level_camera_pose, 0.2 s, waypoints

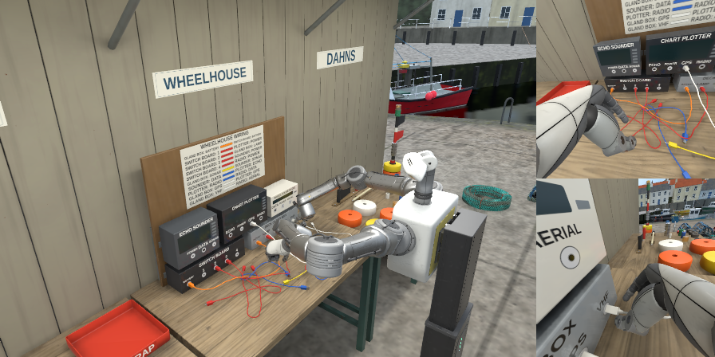R 154 1109 2013, -48 77 42, 66 0 75, 18, tips 15 27 134, 16 74 135, 7 47 80, -11 43 71. L 21 915 1333, 12 91 41, 96 -1 -27, 16, tips 15 -28 134, 16 -74 136, 6 -47 80, -11 -43 71. Base. Camera 1168, -1 38 92, 100 3 0
R538777753452577542566500575018t500500500i500500500m500500500r500500500 L505729583512591541596499473016t500500500i500500500m500500500r500500500 B500500500

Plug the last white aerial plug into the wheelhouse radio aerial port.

R542772750452577542566500575017t500501500i500499500
